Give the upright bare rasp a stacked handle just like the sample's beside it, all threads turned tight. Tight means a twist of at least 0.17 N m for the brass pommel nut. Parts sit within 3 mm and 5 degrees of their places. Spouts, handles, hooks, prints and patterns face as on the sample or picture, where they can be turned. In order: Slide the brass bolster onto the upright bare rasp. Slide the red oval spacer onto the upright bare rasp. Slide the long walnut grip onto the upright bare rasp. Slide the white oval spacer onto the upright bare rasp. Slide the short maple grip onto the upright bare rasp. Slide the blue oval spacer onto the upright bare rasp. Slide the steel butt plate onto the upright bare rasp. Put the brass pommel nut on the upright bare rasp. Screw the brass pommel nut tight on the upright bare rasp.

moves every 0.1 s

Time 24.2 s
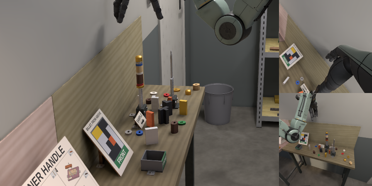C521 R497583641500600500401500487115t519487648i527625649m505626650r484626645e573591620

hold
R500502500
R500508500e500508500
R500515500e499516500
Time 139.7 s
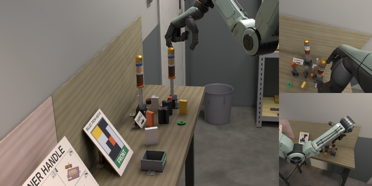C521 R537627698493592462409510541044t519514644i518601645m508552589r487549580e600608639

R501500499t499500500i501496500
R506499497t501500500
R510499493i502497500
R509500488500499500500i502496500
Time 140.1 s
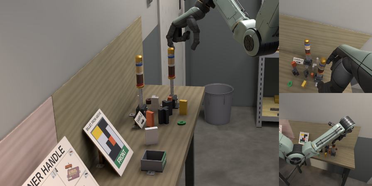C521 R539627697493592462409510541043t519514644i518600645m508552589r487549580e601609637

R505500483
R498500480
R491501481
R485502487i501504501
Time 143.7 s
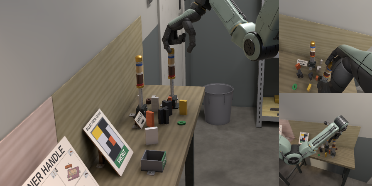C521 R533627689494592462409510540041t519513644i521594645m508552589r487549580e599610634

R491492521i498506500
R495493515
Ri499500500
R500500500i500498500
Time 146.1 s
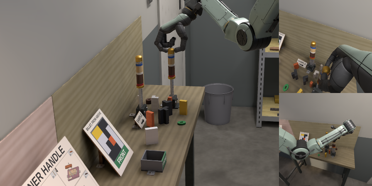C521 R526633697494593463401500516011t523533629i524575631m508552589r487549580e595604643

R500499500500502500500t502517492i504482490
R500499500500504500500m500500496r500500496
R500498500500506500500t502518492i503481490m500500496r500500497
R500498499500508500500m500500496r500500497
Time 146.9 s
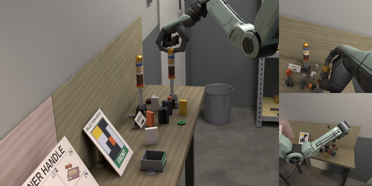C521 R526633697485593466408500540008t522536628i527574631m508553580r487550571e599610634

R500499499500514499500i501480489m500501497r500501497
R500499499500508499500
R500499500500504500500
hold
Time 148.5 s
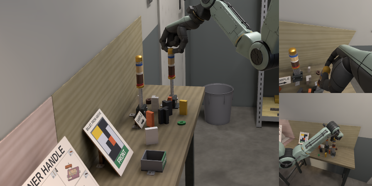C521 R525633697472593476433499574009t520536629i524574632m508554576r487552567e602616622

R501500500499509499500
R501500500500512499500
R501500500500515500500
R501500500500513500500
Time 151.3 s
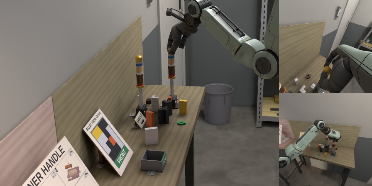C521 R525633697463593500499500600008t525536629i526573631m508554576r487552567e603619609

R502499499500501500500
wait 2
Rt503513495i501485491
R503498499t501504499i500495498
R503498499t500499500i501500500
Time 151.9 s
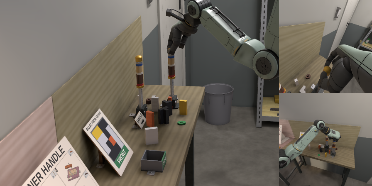C521 R525633697463593501500499600008t525535629i525573631m508554576r487552567e603619609

Ri501501500
Rt501499499
Ri499501499
Rt500497499i499502499
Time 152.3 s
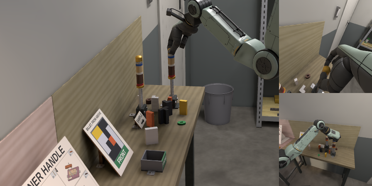C521 R525633697463593501500499600011t526534629i526575632m508554576r487552567e603619609

Rt499493502i499508499m500499504r500498504
Rt497489501i498512498m500499508r500497507
Rt497491500i497511499m500498509r500497508
Rt497497499i497505500m500500507r500499507
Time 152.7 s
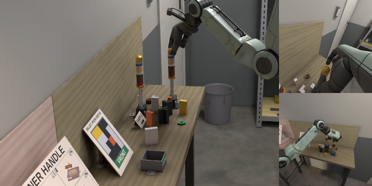C521 R526632697463593501500500600027t524523630i524587630m508552584r487549574e603619609

Rt499501499m500500505r500500505
R500498499t499502499m500501503r500500503
R502491498r500500502
R504484495500499500500m500500501
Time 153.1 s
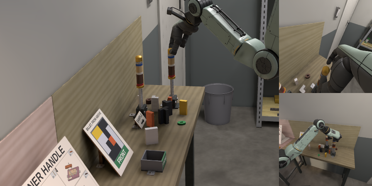C521 R526631697463593500500500600027t522524629i522588630m508552589r487548579e603619609

R511482487500497500500
R518484480500496500500
R522485476499496500500
R523487475499495500500
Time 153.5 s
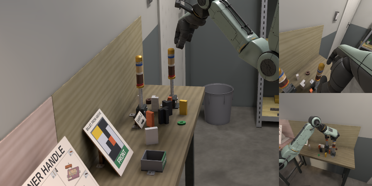C521 R531624690462593499496499600027t522524628i522588630m508552589r487548580e606620605

R519490479500496500500
R513494485500497500500
R506497493
hold
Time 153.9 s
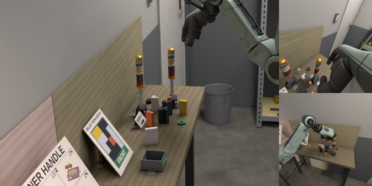C521 R539620682462593497491499600027t522524628i522588630m508552589r487548580e611621601

hold
hold
hold
hold
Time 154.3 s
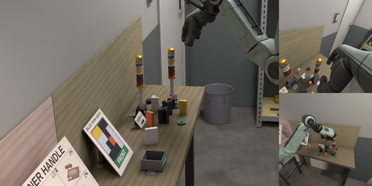C521 R539620682462593497491499600027t522524628i522588630m508552589r487548580e611621601

hold
hold
hold
hold
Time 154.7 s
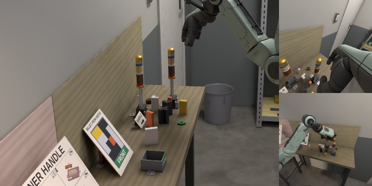C521 R539620682462593497491500600027t522524628i522588630m508552589r487548580e611621601

hold
hold
hold
hold
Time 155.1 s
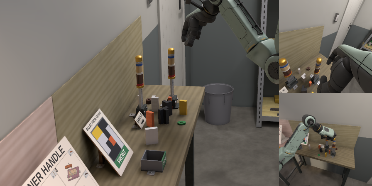C521 R539620682462593497491500600027t522524628i522588630m508552589r487548580e611621601

done
